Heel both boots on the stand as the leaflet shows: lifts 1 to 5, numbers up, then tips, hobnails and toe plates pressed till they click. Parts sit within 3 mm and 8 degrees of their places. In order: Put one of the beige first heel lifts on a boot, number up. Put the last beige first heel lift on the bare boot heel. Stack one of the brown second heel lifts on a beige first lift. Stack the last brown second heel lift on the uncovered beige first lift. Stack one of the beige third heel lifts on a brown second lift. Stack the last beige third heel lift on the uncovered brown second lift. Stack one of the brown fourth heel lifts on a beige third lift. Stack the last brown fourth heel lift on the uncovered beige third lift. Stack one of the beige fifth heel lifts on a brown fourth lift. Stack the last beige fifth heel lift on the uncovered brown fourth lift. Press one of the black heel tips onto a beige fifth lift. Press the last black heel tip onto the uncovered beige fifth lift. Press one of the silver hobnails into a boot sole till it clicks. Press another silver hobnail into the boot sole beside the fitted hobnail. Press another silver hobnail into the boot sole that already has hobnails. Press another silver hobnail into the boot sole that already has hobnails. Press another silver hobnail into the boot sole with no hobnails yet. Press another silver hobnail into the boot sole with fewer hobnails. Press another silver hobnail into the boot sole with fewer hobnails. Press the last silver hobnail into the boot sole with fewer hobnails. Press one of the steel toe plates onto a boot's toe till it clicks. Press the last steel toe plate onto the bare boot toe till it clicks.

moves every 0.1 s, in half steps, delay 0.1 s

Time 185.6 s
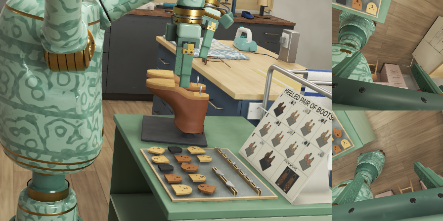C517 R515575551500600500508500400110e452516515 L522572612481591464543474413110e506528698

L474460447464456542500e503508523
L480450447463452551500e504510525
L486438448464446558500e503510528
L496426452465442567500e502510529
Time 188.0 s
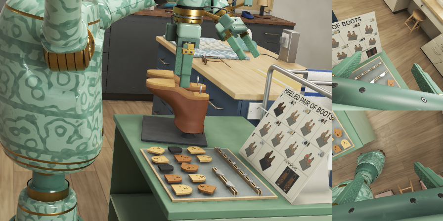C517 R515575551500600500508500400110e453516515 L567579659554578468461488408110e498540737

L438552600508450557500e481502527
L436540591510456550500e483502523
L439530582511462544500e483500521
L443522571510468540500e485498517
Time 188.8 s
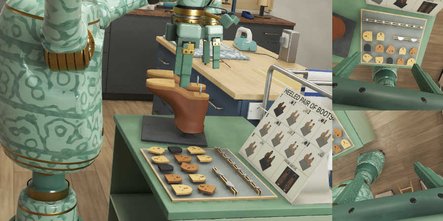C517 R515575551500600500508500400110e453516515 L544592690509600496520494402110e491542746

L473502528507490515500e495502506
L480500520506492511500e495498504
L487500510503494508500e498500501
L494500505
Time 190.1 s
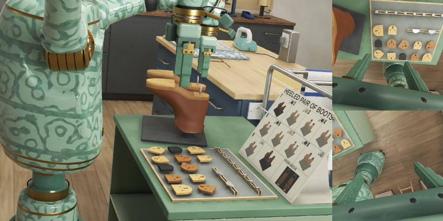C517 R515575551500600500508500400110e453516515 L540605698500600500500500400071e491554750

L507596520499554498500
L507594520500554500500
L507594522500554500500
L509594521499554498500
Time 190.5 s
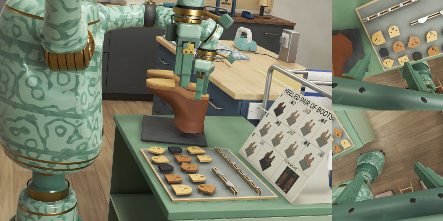C517 R515575551500600500508500400110e453516515 L542626702499600500460500408071e491569752

L507596520499554498500
L507596520499554498500
L507592520499554498500
L507590520500552497500
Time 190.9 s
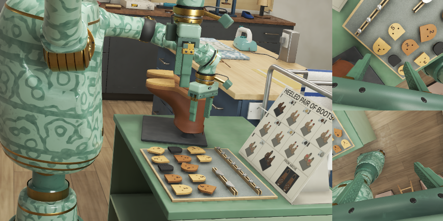C517 R515575551500600500508500400110e453516515 L544648707499600500427499432071e489582752

L507580515500546497500
L506564511500538500500
L503546508500530500500
L501528504499522498500
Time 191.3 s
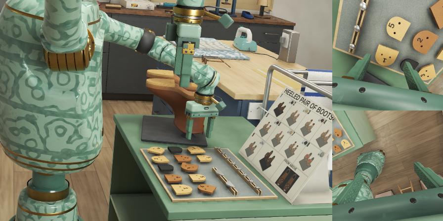C517 R515575551500600500508500400110e452516515 L546664710499600500409499459071e489590750

L500514503500512497500
hold
hold
hold
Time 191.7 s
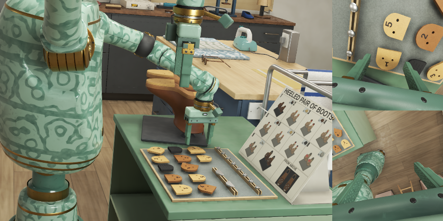C517 R515575551500600500508500400110e453516515 L546667710500600500406500467071e489591749

hold
L499510498
L498522497498498501500
L498526497
L500524500
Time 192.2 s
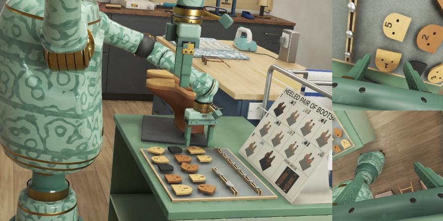C517 R515575551500600500508500400110e453516515 L546670710500600499406500466071e489593748

L500520500
L500512500
L500504500
hold
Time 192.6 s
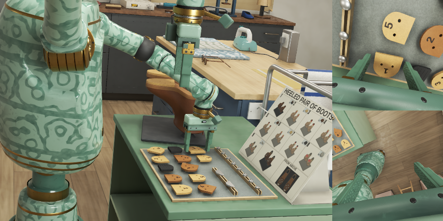C517 R515575551500600500508500400110e453516515 L546674710500600499406500466071e489594747

hold
L498500501500500500460
L498500501500500500460
L500500500500500500460
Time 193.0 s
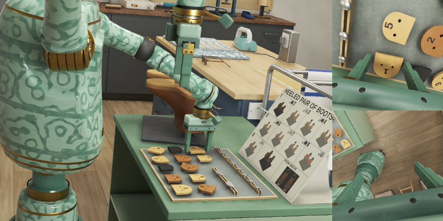C517 R515575551500600500508500400110e453516515 L546674710500600499406500466057e489595748

L499498498500500500490
L499498498500500500490
L500500500500500500490
hold
hold
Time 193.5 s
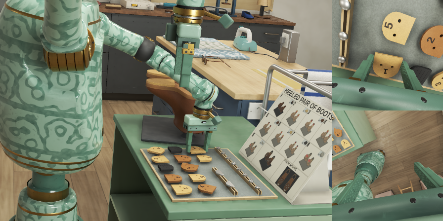C517 R515575551500600500508500400110e453516515 L546674710500600499406499466057e489595747

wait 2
L498480501
L498458501
L500436503500508500500
L501418504500520500500
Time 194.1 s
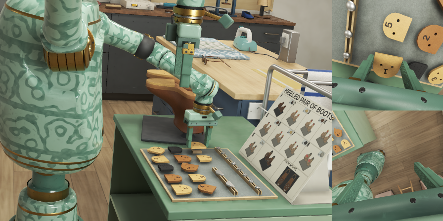C517 R515575551500600500508500400110e453516515 L546666710500600499405500468057e488591750

L500402510500528500500
L499396516501534502500
L501392524500542503500
L501394532500546503500e489448518
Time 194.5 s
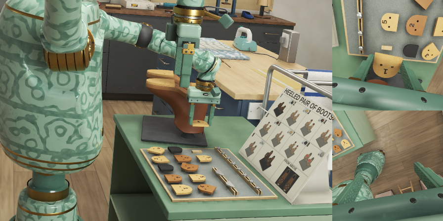C517 R515575551500600500508500400110e453516515 L546644714500600500400500493057e486581755

L500396540498548501500e485450519
L499400548500550500500
L501406560500550500500
L501412570501550502500
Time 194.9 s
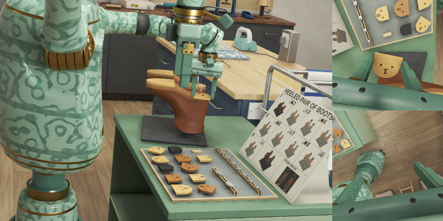C517 R515575551500600500508500400110e453516515 L546622724501600500405501530057e482571759

L501424580500548503500
L500432588498548501500
L498446597500550500500
L500458603502550499500
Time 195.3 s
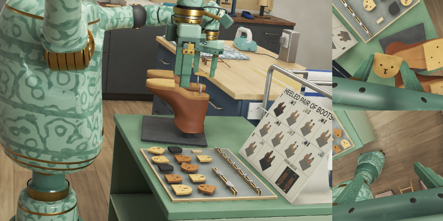C517 R515575551500600500508500400110e453516515 L545607743500600499422500563057e477567762

L500472606502548499500
L500486608500548500500
L500502608500548500500
L501514610502548499500
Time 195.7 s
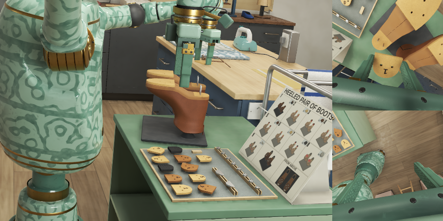C517 R515575551500600500508500400110e453516515 L546604767500600499451501587057e476568763

L500530606502548499500
L498544597502548499500
L499554574502542499500
L499556551503534498500
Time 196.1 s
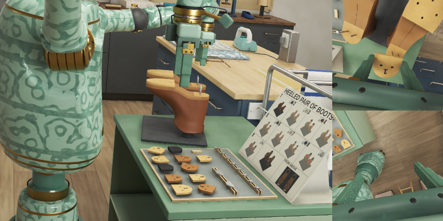C517 R515575551500600500508500400110e453516515 L545612787499600498484502599057e480572760

L501546527503526498500
L498532511502520499500
L500516503
hold
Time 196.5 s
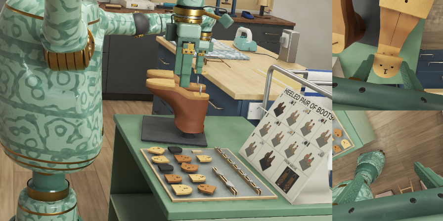C517 R515575551500600500508500400110e453516515 L545620791500600499499501600057e481575760

L500500500500500500500
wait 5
L499498498
hold
hold
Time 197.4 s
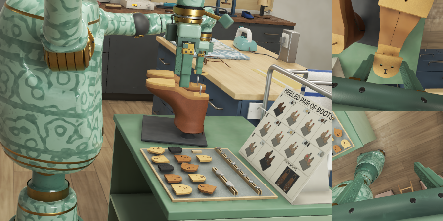C517 R515575551500600500508500400110e453516515 L545620791500600499499501600057e481575760

hold
L497500500
L493502500
L491504502
L494508499
L499510498
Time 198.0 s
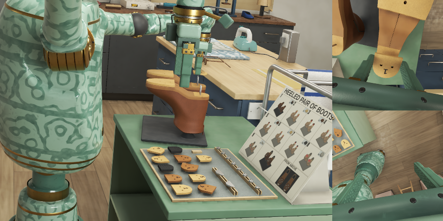C517 R515575551500600500508500400110e453516515 L544621791500600500499500600057e479576761

L500510500
L500510500
L498510501503500500500
L498510501
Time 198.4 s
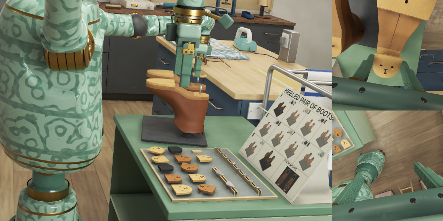C517 R515575551500600500508500400110e453516515 L544623791500600500499500600057e479577760

L499510498500500500500
L499510498
L500510500
L500510500
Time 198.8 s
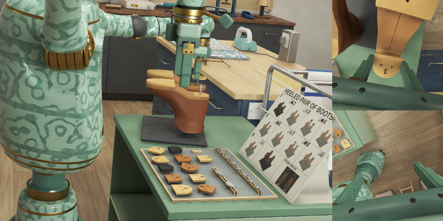C517 R515575551500600500508500400110e453516515 L544626791500600500499500600057e479578760

L499510498
L499510498
L500510500
L500510500
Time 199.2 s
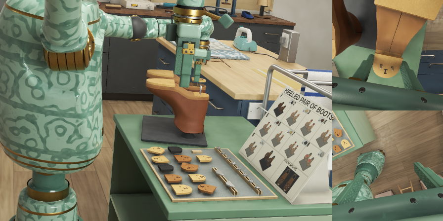C517 R515575551500600500508500400110e453516515 L544628791500600500499500600057e479579760

L499510498
L497510500
L499510498
L500510500
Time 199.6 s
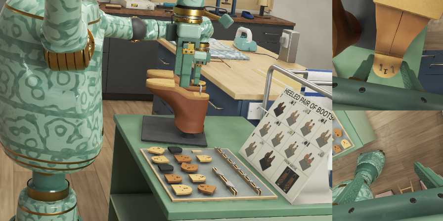C517 R515575551500600500508500400110e453516515 L544631791500600500499500600057e478580760

L500508500
hold
hold
L499500498500500500510
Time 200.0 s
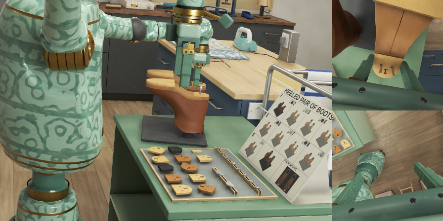C517 R515575551500600500508500400110e453516515 L544632791500600500499500600057e478580760

hold
L498500501
hold
L500492500
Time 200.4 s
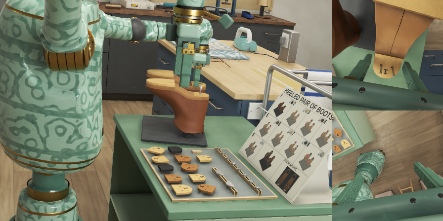C517 R515575551500600500508500400110e453516515 L544632791500600500499500600067e478580760

L500476500e500484503
L499456498500498500500
L500434493500488500500
L499422478500476500504
